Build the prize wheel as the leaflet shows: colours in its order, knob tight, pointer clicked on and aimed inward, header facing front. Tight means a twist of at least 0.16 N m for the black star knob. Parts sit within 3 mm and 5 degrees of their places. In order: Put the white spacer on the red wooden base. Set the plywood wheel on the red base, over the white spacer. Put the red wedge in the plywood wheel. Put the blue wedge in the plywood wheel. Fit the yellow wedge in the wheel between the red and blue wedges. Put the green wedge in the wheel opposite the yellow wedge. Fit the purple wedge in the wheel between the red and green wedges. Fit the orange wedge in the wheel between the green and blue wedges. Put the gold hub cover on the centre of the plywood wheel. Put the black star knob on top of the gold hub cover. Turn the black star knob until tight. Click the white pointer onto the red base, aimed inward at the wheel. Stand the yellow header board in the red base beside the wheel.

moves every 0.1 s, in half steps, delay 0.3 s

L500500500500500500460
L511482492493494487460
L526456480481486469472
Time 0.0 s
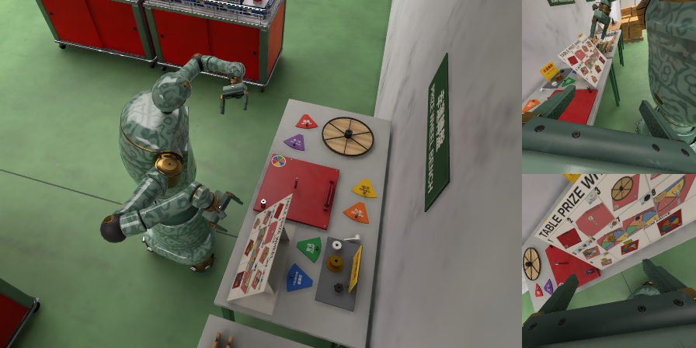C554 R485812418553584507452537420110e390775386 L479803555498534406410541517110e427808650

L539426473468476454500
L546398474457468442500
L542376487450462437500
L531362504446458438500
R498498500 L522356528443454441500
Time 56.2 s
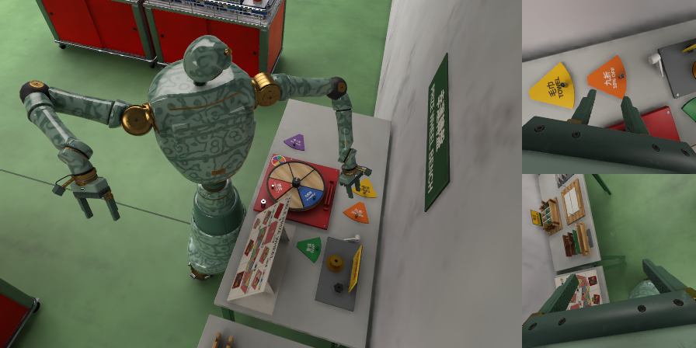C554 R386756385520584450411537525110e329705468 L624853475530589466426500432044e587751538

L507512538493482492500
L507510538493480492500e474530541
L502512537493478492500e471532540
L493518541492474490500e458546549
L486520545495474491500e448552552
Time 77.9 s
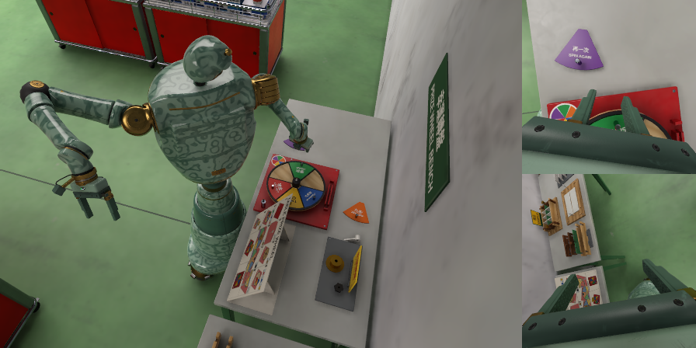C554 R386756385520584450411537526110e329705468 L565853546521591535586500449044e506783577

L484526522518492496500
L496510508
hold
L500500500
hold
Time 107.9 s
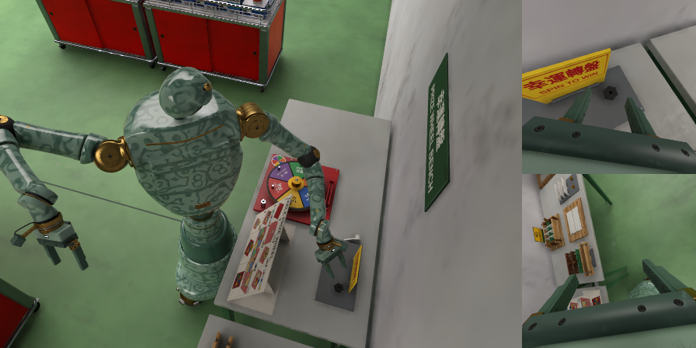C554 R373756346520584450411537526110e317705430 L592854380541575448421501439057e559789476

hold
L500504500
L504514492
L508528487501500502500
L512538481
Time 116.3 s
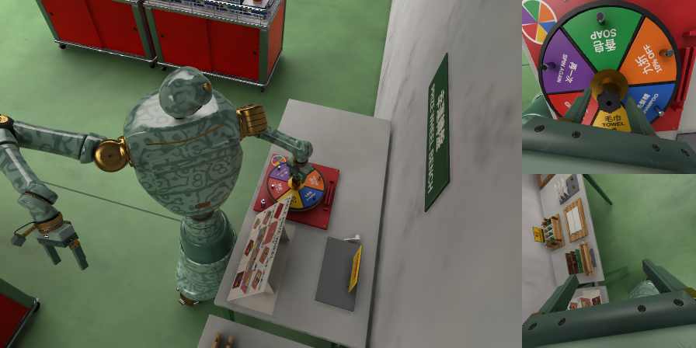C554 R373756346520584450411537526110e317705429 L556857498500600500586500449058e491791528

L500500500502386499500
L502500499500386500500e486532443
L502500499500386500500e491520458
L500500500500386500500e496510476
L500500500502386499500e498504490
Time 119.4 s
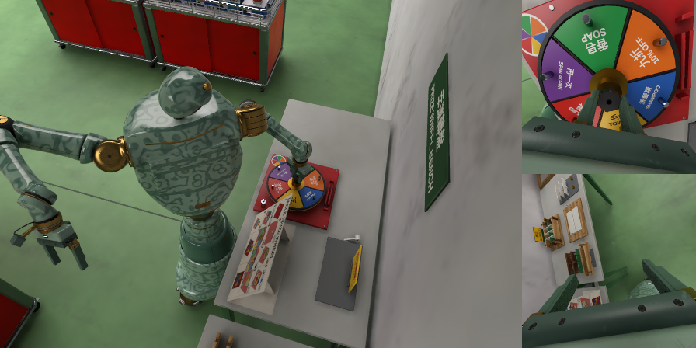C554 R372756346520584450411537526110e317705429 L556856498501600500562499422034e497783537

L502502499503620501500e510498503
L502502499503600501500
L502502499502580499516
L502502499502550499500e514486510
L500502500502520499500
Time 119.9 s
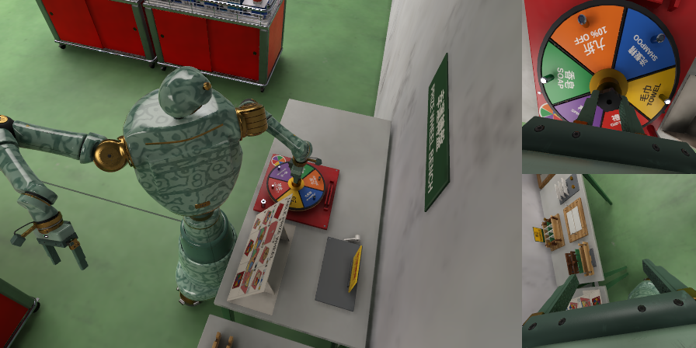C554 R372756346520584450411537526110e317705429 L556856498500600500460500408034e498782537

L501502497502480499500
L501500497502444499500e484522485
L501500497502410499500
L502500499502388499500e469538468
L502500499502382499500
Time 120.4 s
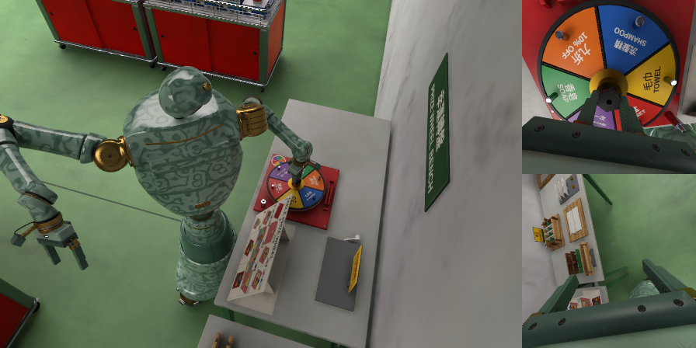C554 R373756346520584450411537526110e317705429 L556856498500600500443500418037e501779539

L500500500502380499500e469540460
L500500500502380499500
L502500499502380499500e472538457
L502500499499380498500
L500500500499382498500e476536451
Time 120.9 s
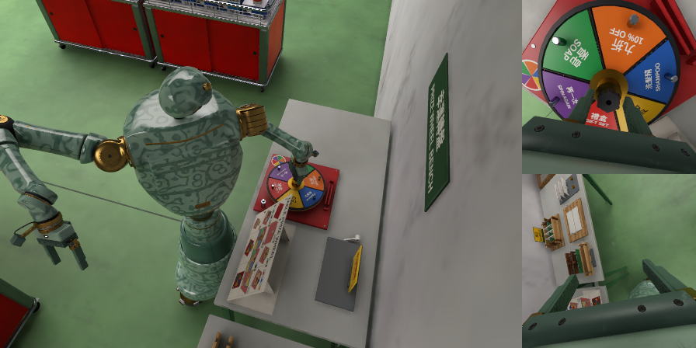C554 R373756346520584450411537526110e317705429 L556857498500600501541501409050e493788532

L500500500502380499500
L502500499502380499500e484534444
L502498499500380500500
L500500500500380500500e490524455
L500500500500380500500e496512478
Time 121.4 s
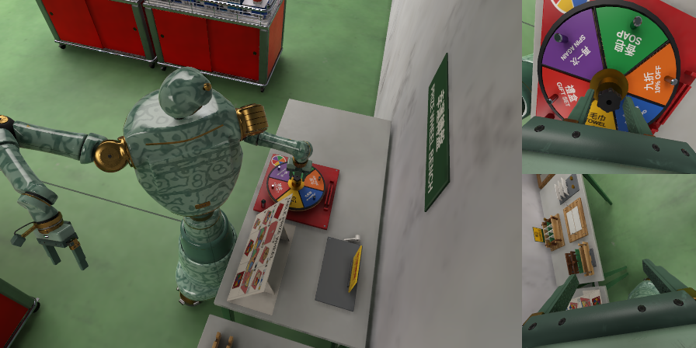C554 R373756346520584450411537527110e317705430 L556857498500600501600500495050e487798520

L500500500500380500500e498506488
L501500502500382500500e500502494
L500500500500380500500e501500502
L500498500500380500500e501496508
L500498500500380500500e499500498
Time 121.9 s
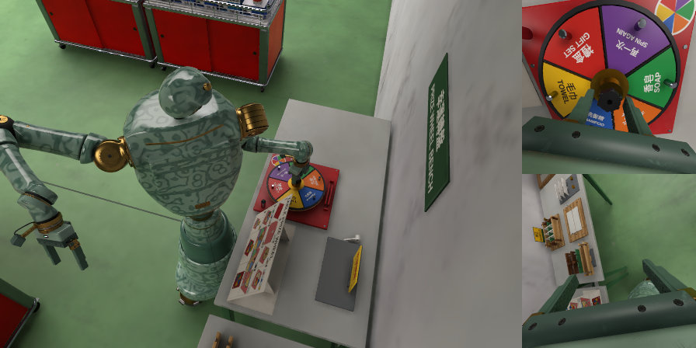C554 R373756346520584450411537526110e317705429 L556857498500600501549500587050e484803510

L502500499500380500500e500502494
L500502500500380500500e499502498
L500500500501380497500e499498504
L500498500501382497500e500496511
L500498500500400500500e501500502
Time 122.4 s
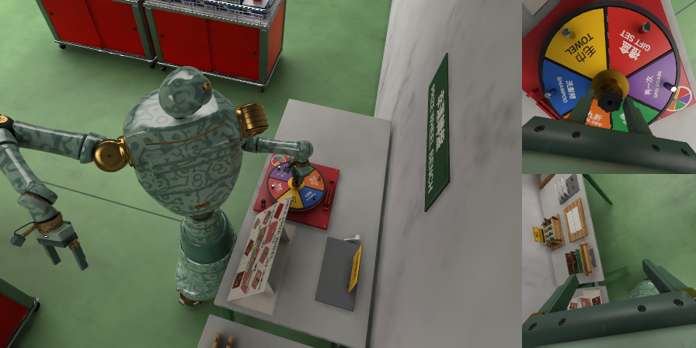C554 R373756346520584450411537526110e317705429 L556857498500600501444499583050e484803509

L500500500498420501475e502498506
L500500500500450500500
L502500499499474498500
hold
hold
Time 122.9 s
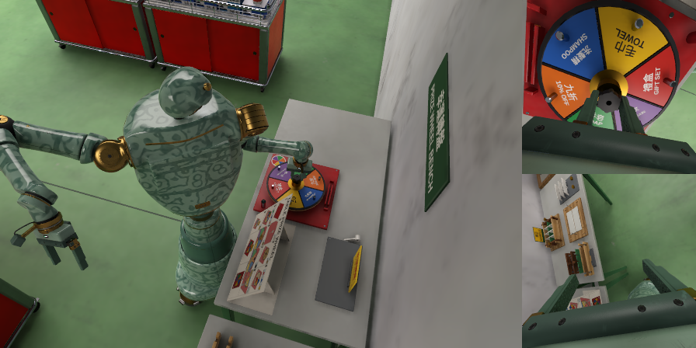C554 R373756346520584450411537526110e317705430 L555857498500600501400500508034e485802511

hold
L502500499500530500500
L502500499500562500500
L502500499500590500500
L502500499500610500500
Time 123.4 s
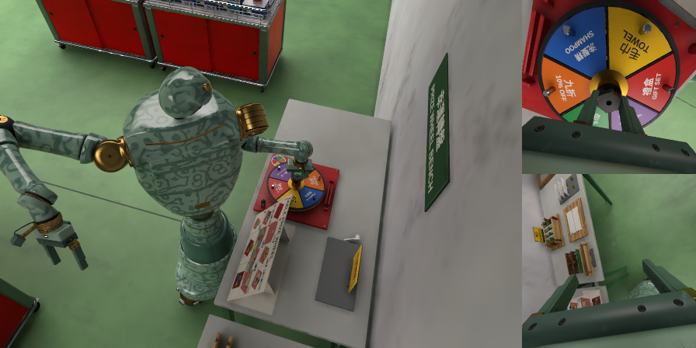C554 R373756346520584450411537526110e317705430 L555857498500600501400500504034e484803510

L502500499498618501500
L502500499499620503500
L500500500501620502500
L500500500501620502500e526464542
L500500500501620502500
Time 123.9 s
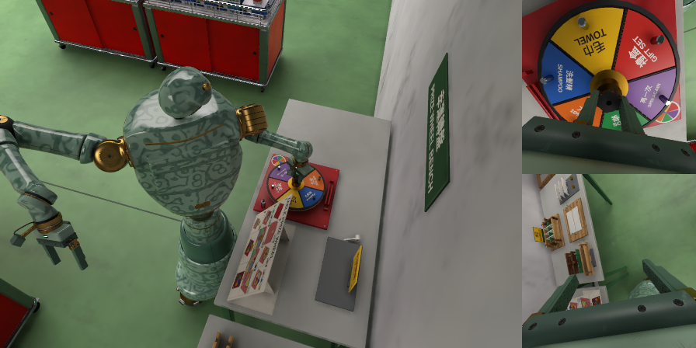C554 R372756346520584450411537526110e317705429 L556857498500600501442499581034e488796522

L500500500501620502500
L500500500501620502500e534466535
L500500500501622502500e518486515
L499500498501620502500e511492507
L499500498501618502500e507498502
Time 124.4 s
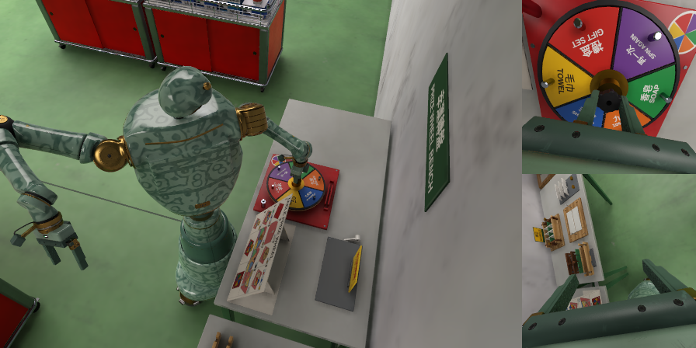C554 R372756346520584450411537526110e317705429 L556857498501600501547499588034e495786534

L499500498501620502500e503504497
L499500498503622501500e507498502
L499502498503622501500e506500500
L499500498503620501500e501504496
L499500498503620501500e501504497
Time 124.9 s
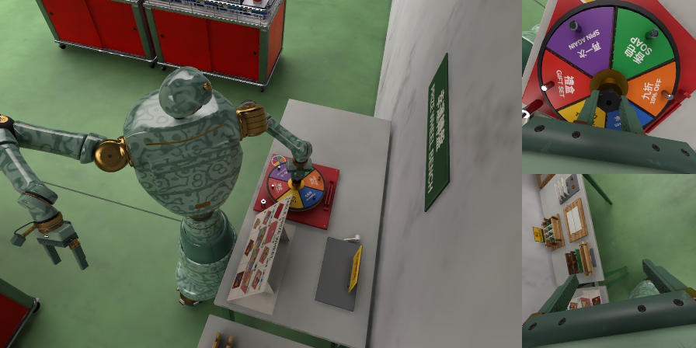C554 R373756346520584450411537526110e317705429 L556857498501600500600499498034e497783536

L497500499503620501500e501504497
L497500499503620501500e504502499
L497500499503618501500e507498502
L497500499503620501500e501502497
L498500501503618501500e508494504
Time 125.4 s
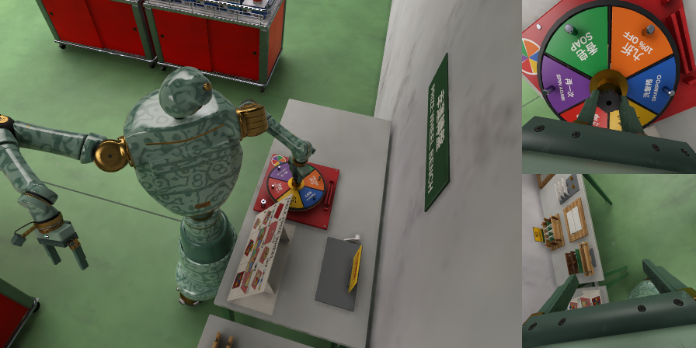C554 R373756346520584450411537526110e317705429 L556857498501600500542500409034e497783537

L498500501503600501500
L498500501502580499516e523480515
L498500501502550499500
L498500501502522499500
L500500500502480499500
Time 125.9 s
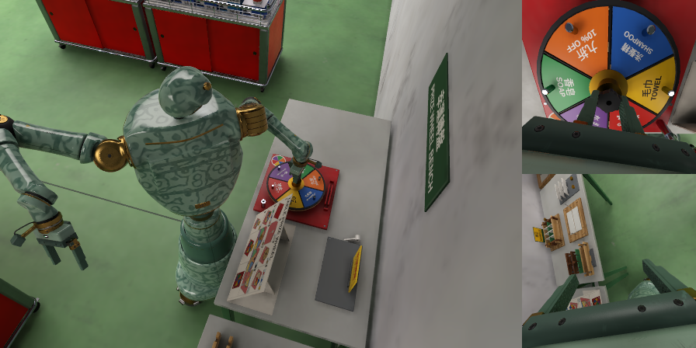C554 R373756346520584450411537526110e317705429 L556857498500600500447500415034e500780538

L502500499502444499500e486520486
L502500499500410500500
L500500500500390500500e468536471
L500500500500382500500
L500500500500380500500e467538461
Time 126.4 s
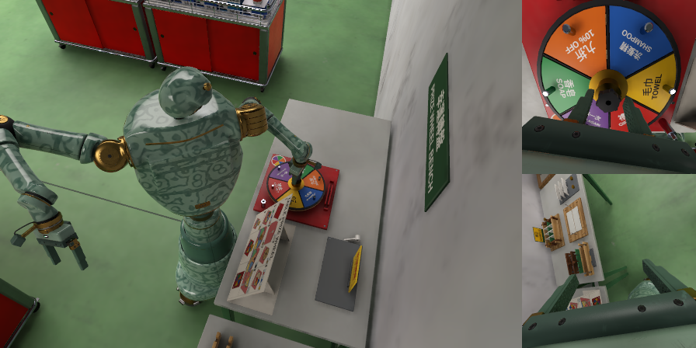C554 R373756346520584450411537527110e317705429 L556857498500600501457501410050e500781538

L500498500502380499500
L500500500502380499500e471538455
L502500499502380499500
L502500499500380500500e478536451
L502500499501380497500
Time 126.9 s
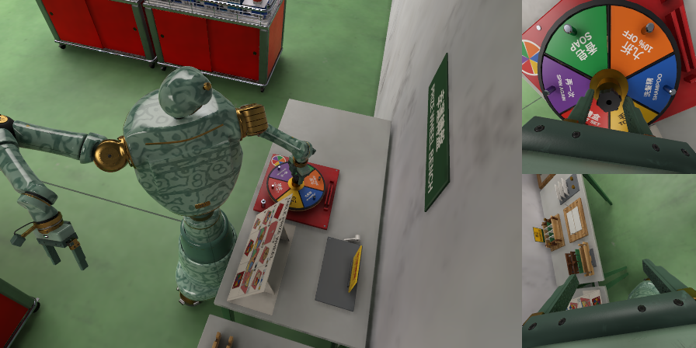C554 R373756346520584450411537526110e317705430 L556857498500600501560501420050e492790530

L500500500502382499500e480534445
L502498499500382500500
L502500499500380500500e490526455
L500500500502380499500e493516469
L501500502500380500500e497506486
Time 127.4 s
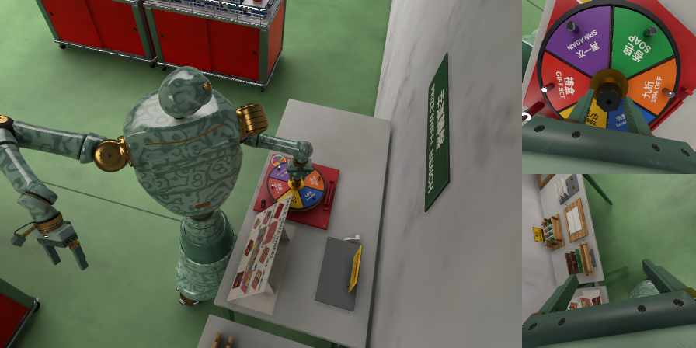C554 R373756346520584450411537526110e317705429 L556857498500600501599500517050e486799517

L501500502500380500500e500500500
L500500500500380500500e501498508
L500500500500380500500e501496508
L500498500499380498500e499500498
L500498500499378498500e498502494
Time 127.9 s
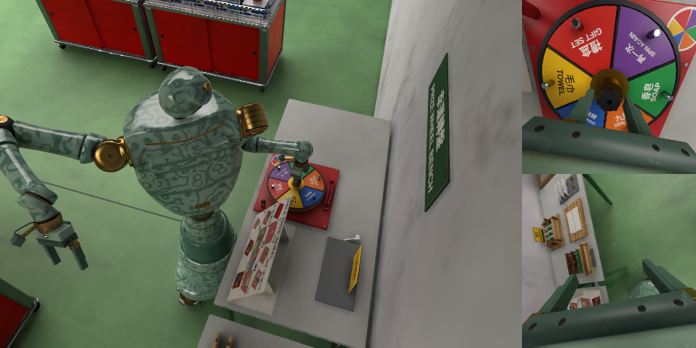C554 R373756346520584450411537526110e317705429 L556857498500600501528499596050e484803510

L500500500500382500500e499502498
L500500500500382500500e503498503
L500500500500384500500e503496508
L500500500500400500500e501500502
L500500500500422500475e500498506
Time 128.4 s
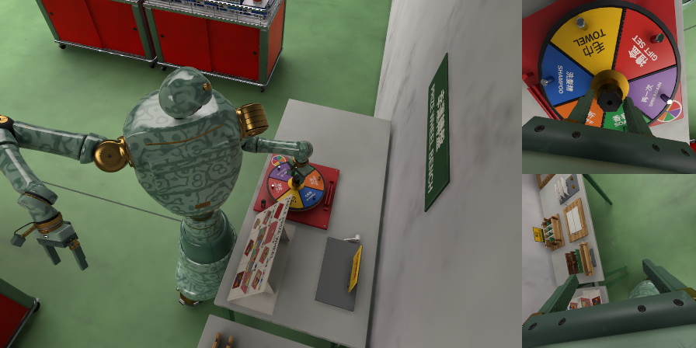C554 R373756346520584450411537526110e317705429 L556857498500600501427499569050e484803510

L500500500500450500500
L501498497499474498500e501498502
L502498499499490498500
hold
hold
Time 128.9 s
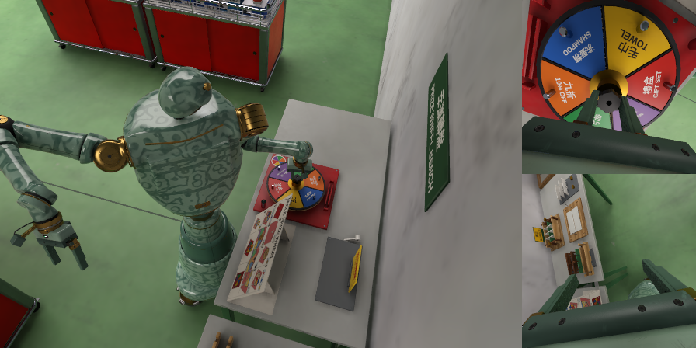C554 R373756346520584450411537526110e317705429 L555857498499600501400499504034e485802511

L501498497499530498500
L501498497500562500500
L501498497500590500500
L502498499498610501500
L502500499498618501500
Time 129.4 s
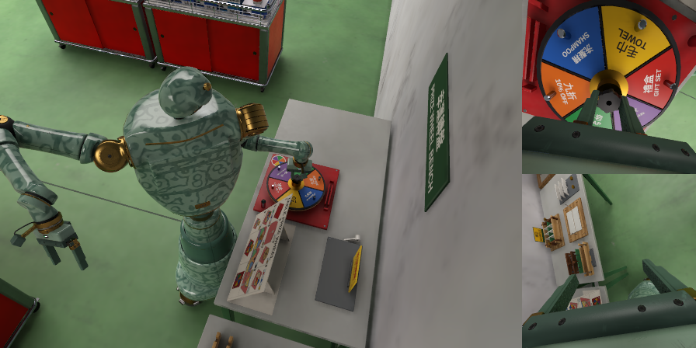C554 R373756346520584450411537526110e317705429 L555857498500600501401499516034e485802512

L502500499500620500500e521468546
L499500498501620502500
L499500498499620503500
L499500498499620503500e529464540
L500500500501620502500
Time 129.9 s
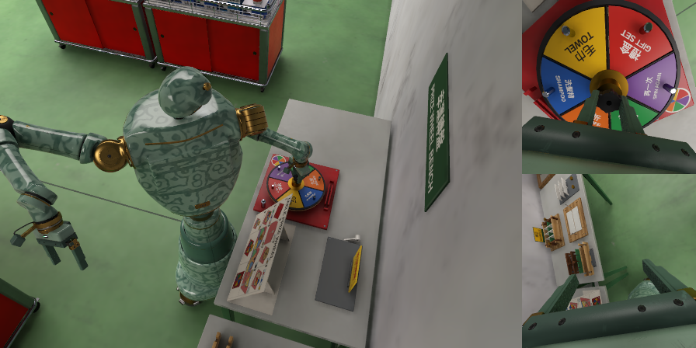C554 R372756346520584450411537526110e317705429 L556857498501600501461499592034e489794525

L500500500501620502500e531466533
L500500500501620502500e519482517
L500500500501620502500e512490509
L499500498501620502500e508496504
L499500498501620504500e503504497
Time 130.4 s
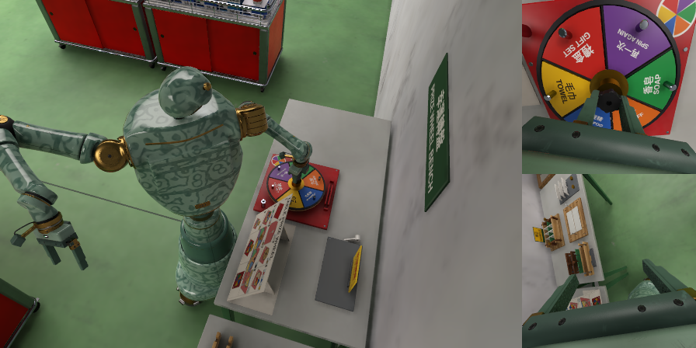C554 R373756346520584450411537526110e317705429 L556857498501600501565499576034e496784536

L500500500501620504500e501504497
L500500500501620502500e504500501
L500500500503620501500e504500501
L500500500503620501500e507498502
L500500500503620501500e504500501
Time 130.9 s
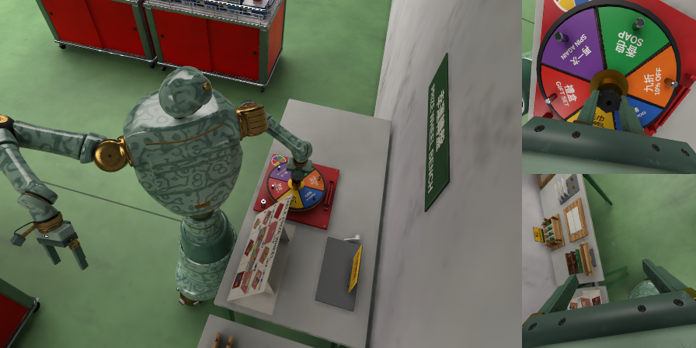C554 R373756346520584450411537526110e317705429 L556857498501600500597499476034e497783536

L500500500503620501500e504500501
L500500500503620501500e505498502
L500500500503622501500e502502499
L498500501503618501500e508492505
L498500501502600499500
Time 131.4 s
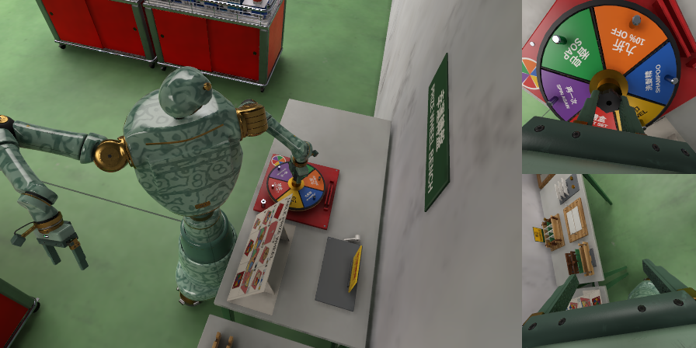C554 R373756346520584450411537526110e317705429 L556857498500600500522500402034e498783537

L498500501502578499516e523478517
L498500501502550499500
L500500500502520499500
L500498500502480499500
L500498500500444500500e482520485
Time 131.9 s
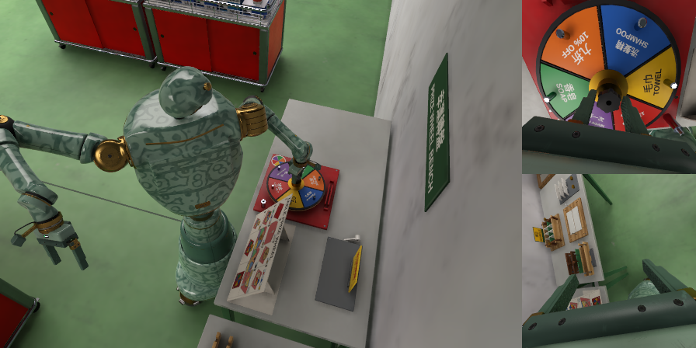C554 R373756346520584450411537527110e317705429 L556857498500600500437500422050e501779539

L502500499500410500500
L502500499500390500500e468536469
L500500500502382499500
L500500500502380499500e467538463
L502500499501380497500
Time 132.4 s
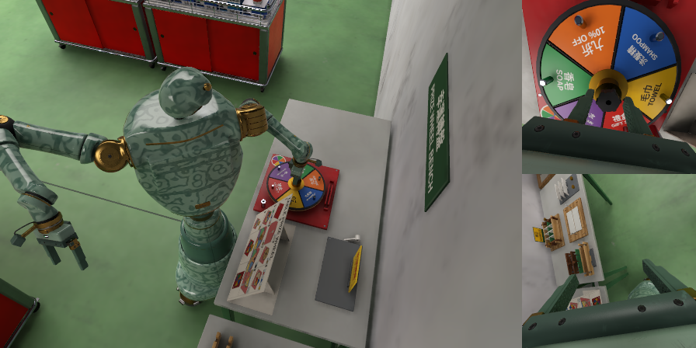C554 R373756346520584450411537527110e317705430 L556857498500600501476500403050e499782538

L502500499501382497500e472538457
L500500500500382500500
L500500500500380500500e475538449
L502498499500380500500
L502498499502380499500e482534445
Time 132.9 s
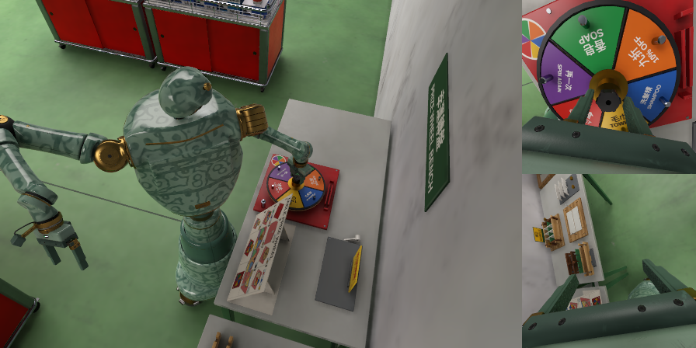C554 R373756346520584450411537526110e317705429 L556857498500600501576500434050e491792528

L502500499502380499500
L500500500500382500500
L500500500500380500500e493516469
L500500500502380499500e498506490
L501500502502382499500e501498502
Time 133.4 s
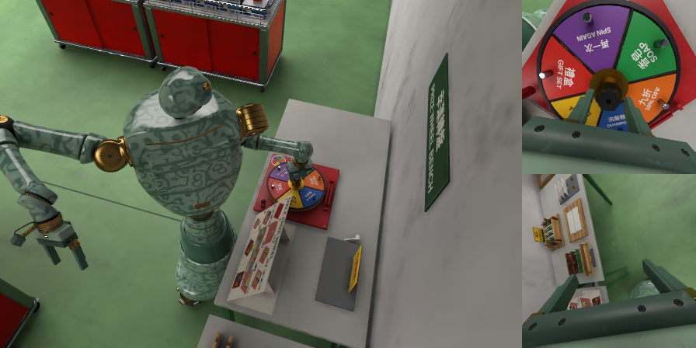C554 R373756346520584450411537526110e317705430 L556857498500600501592500538050e485801514

L501500502499380498500e501496508
L500500500499380498500e501496508
L500500500500380500500e499502498
L500498500500380500500e500502494
L500500500499380498500e499500498
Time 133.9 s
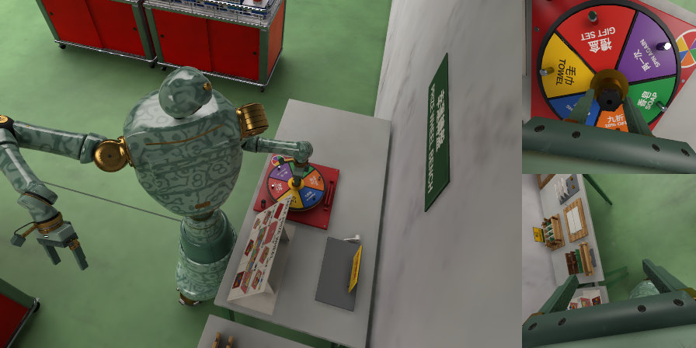C554 R373756346520584450411537526110e317705429 L556857498500600501507499600050e484802510

L500500500499380498500e499498504
L500500500500382500500e501496508
L502498499500400500500e503500501
L500500500500422500475e500498506
L499500498499450498500
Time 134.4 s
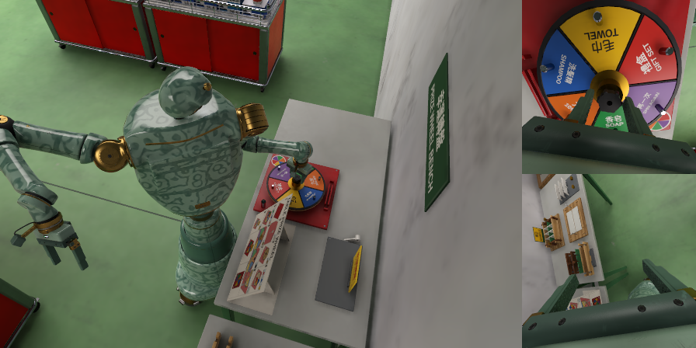C554 R373756346520584450411537526110e317705429 L556857498500600501414500551050e484803510

L501498497499474498500
hold
hold
hold
hold
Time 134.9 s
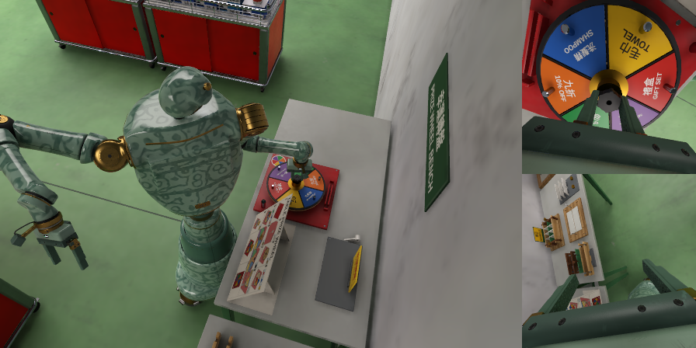C554 R373756346520584450411537526110e317705429 L555857498499600502400499501034e485803510

L501498497497530499500
L501500497497562499500
L501500497498592501500
L501500497498610501500
L501500497498618501500
L499500498498618501500
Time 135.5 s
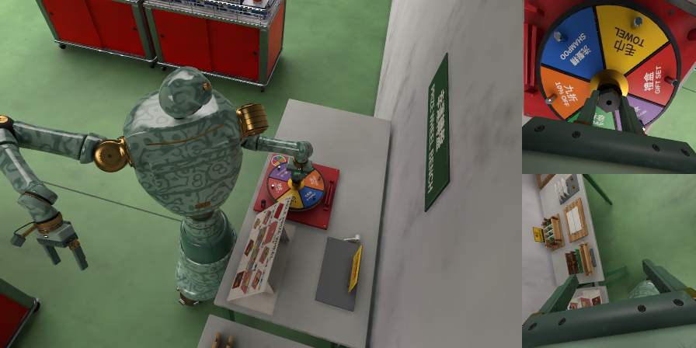C554 R373756346520584450411537526110e317705429 L555857498500600501402499522034e485801514

L499500498499622503500
L499500498499620503500e528464543
L499500498499620503500
L497500499501620502500
L497500499501620504500e534466535
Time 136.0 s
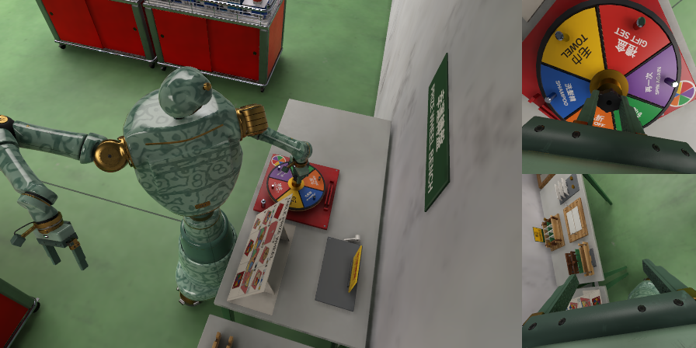C554 R373756346520584450411537526110e317705429 L556857498501600501472499596034e491792528

L498500501501622504500e519484517
L498500501501620504500e513490508
L498500501501620504500e508496504
L498500501501620504500e504502499
L498500501501620504500e504502499
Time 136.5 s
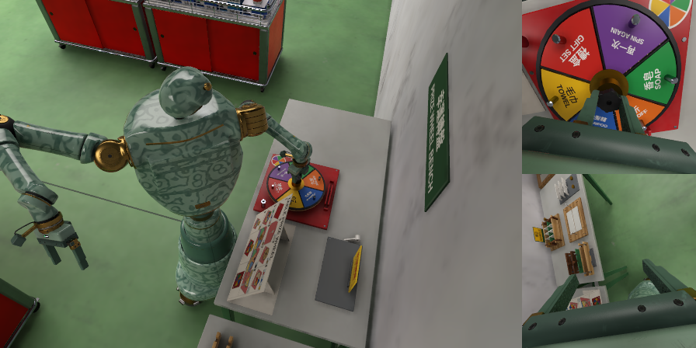C554 R373756346520584450411537526110e317705430 L556857498501600500573499568034e497783536

L498500501503620501500e506500500
L498500501503620501500e507498502
L500500500503622501500e509498501
L500500500503620501500e506502498
L500500500503620501500e501506496
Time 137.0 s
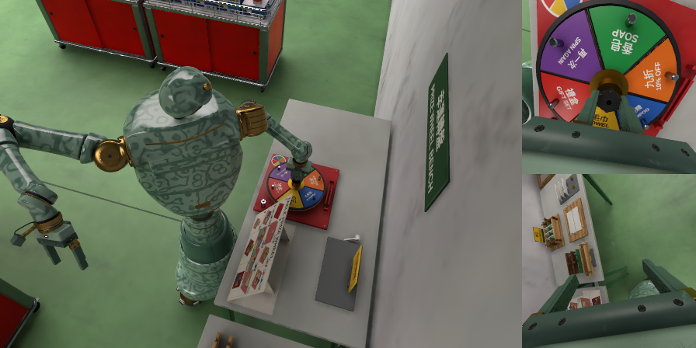C554 R373756346520584450411537526110e317705429 L556857498501600500594499466034e497783537

L500500500503620501500e507498502
L500500500503620501500e504500501
L500500500503618501500e512492509
L500500500502600499500
L500500500502578499516
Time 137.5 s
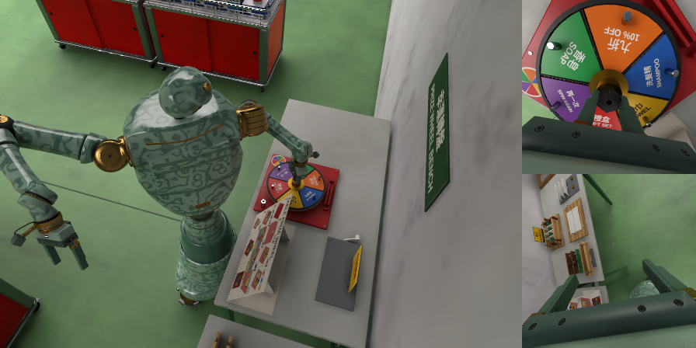C554 R373756346520584450411537526110e317705429 L556857498500600500511500401034e498782537

L500500500502550499500e514486510
L500500500502522499500
L500500500502480499500
L500498500500444500500
L500498500500412500500e471528479
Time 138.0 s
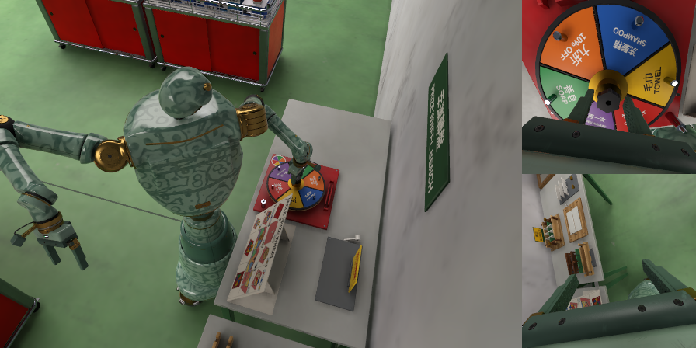C554 R373756346520584450411537527110e317705430 L556857498500600500435500424050e502778540

L502500499502390499500
L500500500502382499500e466540465
L500500500501380497500
L502500499499380498500e466538459
L503500501500380500500
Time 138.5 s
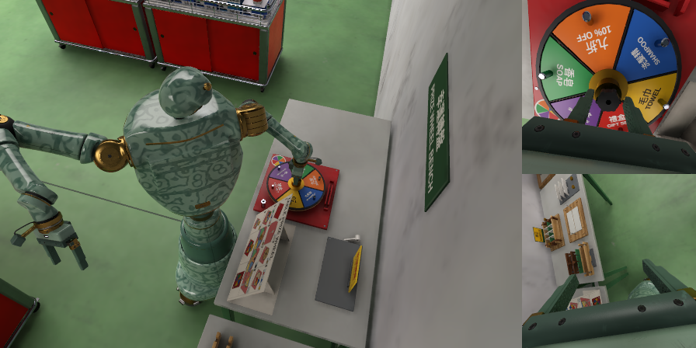C554 R373756346520584450411537526110e317705430 L556857498500600501486501401050e498784536

L500500500500380500500e475538454
L502500499502380499500
L502498499502380499500e478536446
L502498499502380499500
L500500500500380500500e483534440
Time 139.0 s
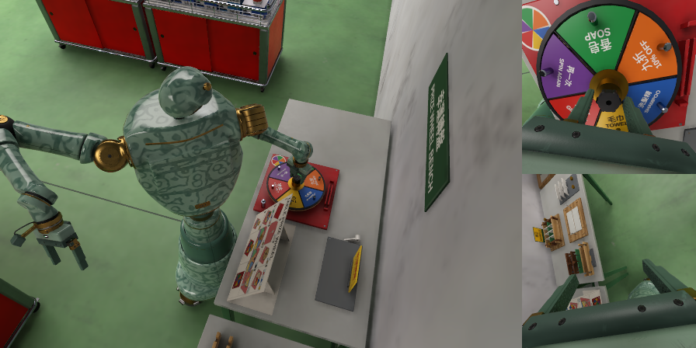C554 R373756346520584450411537526110e317705429 L556857498500600500582500443050e489793525

L500500500500382500500
L500500500500382500500e494516470
L500500500502380499500e499502496
L501500502502380499500e502496506
L500500500500380500500e500500500
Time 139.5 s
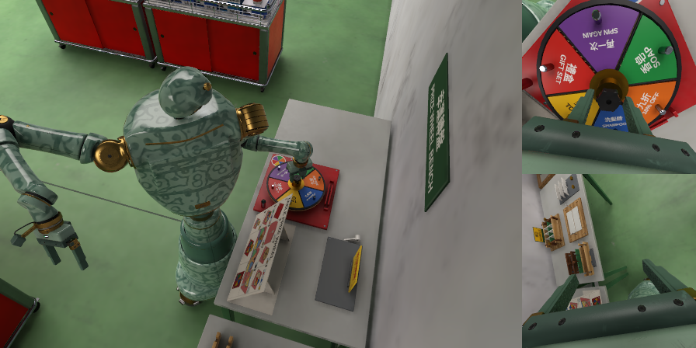C554 R373756346520584450411537526110e317705429 L556857498500600500588500548050e485802511

L500500500499380498500e499500498
L500500500499380498500e500500500
L500498500500380500500e501500502
L500500500500382500500e503500501
L502500499499382498500e501498504
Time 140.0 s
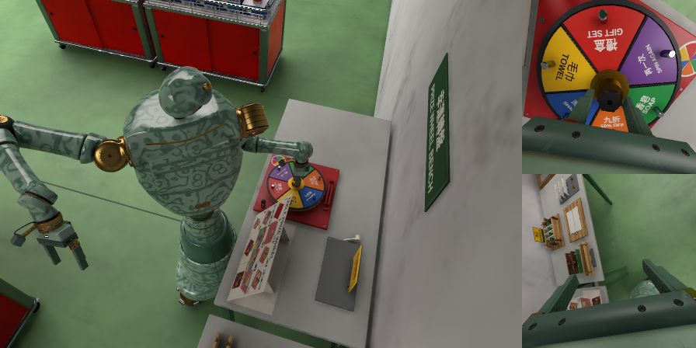C554 R373756346520584450411537526110e317705429 L556858498500600501496499600050e484803510

L500500500499382498500e500500500
L500498500500398500500e501502496
L500500500500422500475e501502496
L500500500500450500500
L500500500500474500500
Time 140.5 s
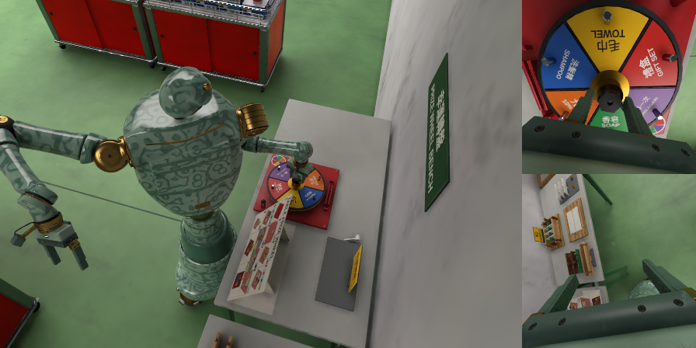C554 R373756346520584450411537526110e317705429 L556857498500600501409500542050e484803510

hold
L502500499499498498500
hold
hold
hold
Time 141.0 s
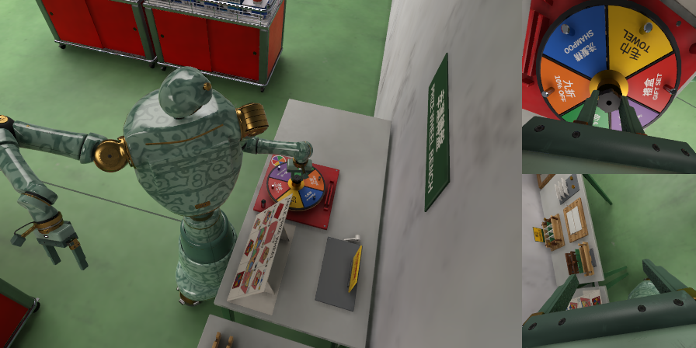C554 R373756346520584450411537526110e317705429 L555857498500600501400500501034e484803508

hold
L502500499500530500500
L502500499500564500500
L502500499498592501500
L502500499498610501500
L502500499500620500500
